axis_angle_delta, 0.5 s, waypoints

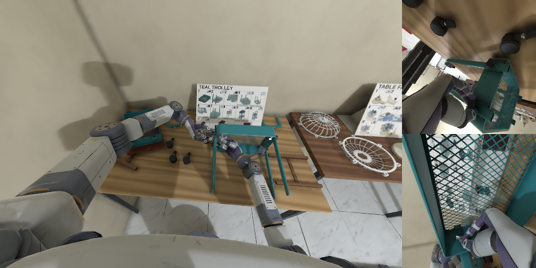R 578 -55 147, 29 84 45, 87 -5 -48, 0, tips 17 39 124, 17 53 126, 7 44 65, -10 43 57, -22 41 53. L 583 -10 161, 0 -100 0, 73 0 69, 15, tips 15 -31 124, 24 -61 125, 7 -61 125, -9 -40 62, -21 -39 56. Base. Head 5 49. Camera 128 6 679, 65 5 -76, 8 -100 0

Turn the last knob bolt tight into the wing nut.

right position: 0.0 0.0 0.0; rotation: -0.06 0.79 0.61 0.7; thumb: 0.1 0.7 -0.2; index: 0.1 -0.7 -0.2; middle: 0.0 0.0 0.0; ring: 0.0 0.0 0.0; little: 0.1 0.0 0.1
left position: 0.1 0.0 0.0; rotation: 0.00 -1.00 0.00 20.4; gripper: 0.0; thumb: 0.1 -0.9 -0.2; index: -0.1 0.5 -0.1; middle: 0.0 0.4 -0.2; ring: 0.0 -0.1 -0.4; little: 0.0 -0.1 -0.4
base: 0.0 0.0 0.0
head: 0.1 0.0
